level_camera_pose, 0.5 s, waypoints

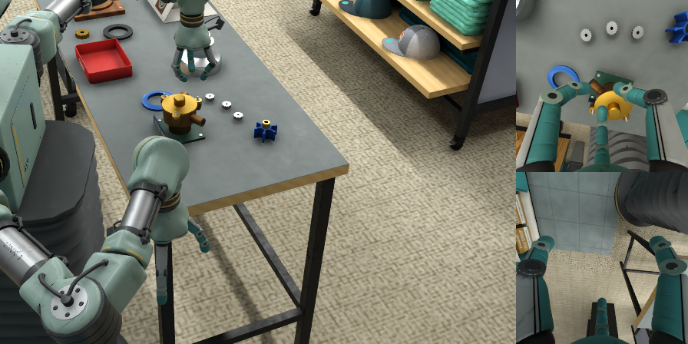R -118 972 894, 0 100 0, -3 0 100, 142, tips 0 -82 147, 71 41 147, -71 41 147. L -117 1020 1610, 1 100 1, 95 -1 -32, 39, tips 0 28 147, 24 -14 147, -24 -14 146. Base. Camera 1162, 3 64 77, 100 -5 0
R470743473500600500497500600142t500500500i500500500m500500500 L471755652501600501595499468039t500500500i500500500m500500500 B500500500

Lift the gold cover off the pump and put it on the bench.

L463763636500600500583500444030t500496500i496502500m503502500
